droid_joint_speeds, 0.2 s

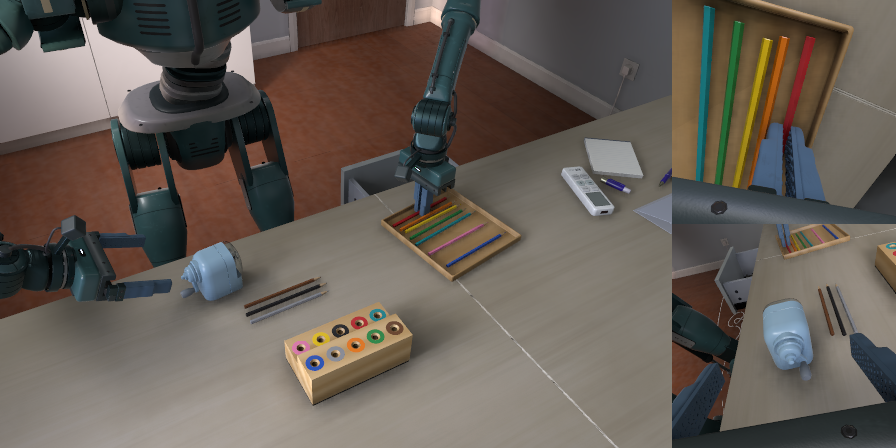R joints 53 60 -81 89 -36 62 -104, 401 -176 117, -15 89 -42, 99 16 -1, 110. L joints 81 71 -120 109 71 -55 149, 351 362 17, 0 1 -100, -97 -24 0, 5. Torso joints 407. Base. Camera 1124 -171 762, -70 31 -65, 40 92 0

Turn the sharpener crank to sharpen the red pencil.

[0.00, 0.00, 0.00, 0.00, 0.00, 0.00, 0.00, 0.00, 0.00, 0.00, 0.00, 0.00, 0.00, 0.00, 0.00, 1.00, 0.000, 0.000, 0.000, 0.00]
